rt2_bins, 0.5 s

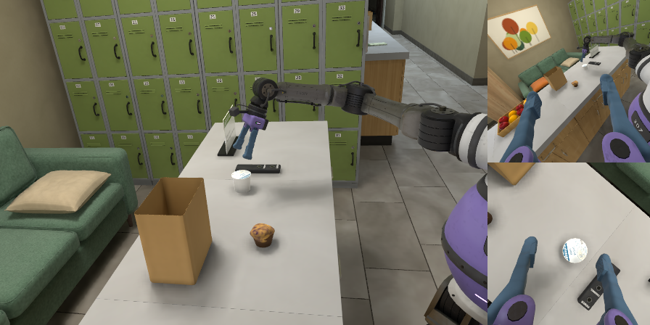R 357 -733 155, 45 -7 -89, -31 -95 -9, 100. L 357 99 461, 14 -98 -17, -99 -12 -9, 100. Camera 985 226 656, -49 -76 -43, -81 58 -8

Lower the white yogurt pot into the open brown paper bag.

0 116 117 115 130 134 119 0 128 128 128 128 128 128 0
